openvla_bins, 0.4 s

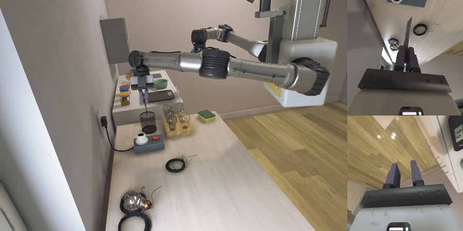R 159 -292 1337, 8 89 44, -94 -7 32, 28. L -124 -64 958, 11 99 5, 99 -11 4, 8. Base. Camera 605, -8 -89 -44

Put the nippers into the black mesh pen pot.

128 128 128 128 128 128 75 128 128 128 128 128 128 0 143 66 118
